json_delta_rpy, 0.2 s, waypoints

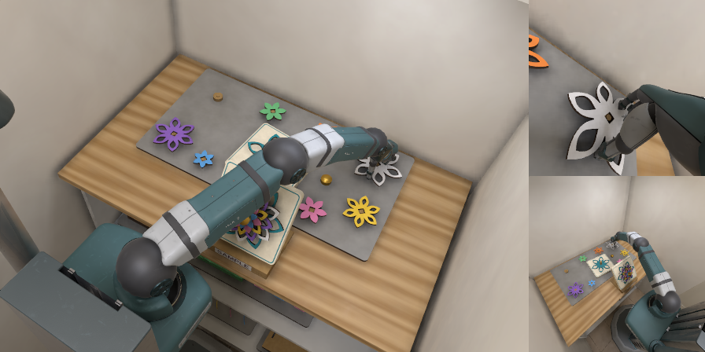R 784 -249 28, -1 -7 -100, 97 -25 1, 54, tips 16 -1 125, 16 91 125, 7 43 74. Base. Camera -218 -365 1209, 53 26 -81, 52 -85 7

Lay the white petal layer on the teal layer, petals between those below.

{"arm": {"position": {"x": -0.1, "y": 0.0, "z": 0.0}, "rotation": {"roll": 0.5, "pitch": -0.1, "yaw": -0.5}, "grip": 0.52, "thumb": {"thumb_x": -0.1, "thumb_y": 3.0, "thumb_z": 0.1}, "index": {"index_x": -0.6, "index_y": -4.7, "index_z": 0.5}, "middle": {"middle_x": 0.0, "middle_y": 0.0, "middle_z": -0.9}}, "base": {"forward": 0.1, "left": 0.0, "turn_left": 0.1}}
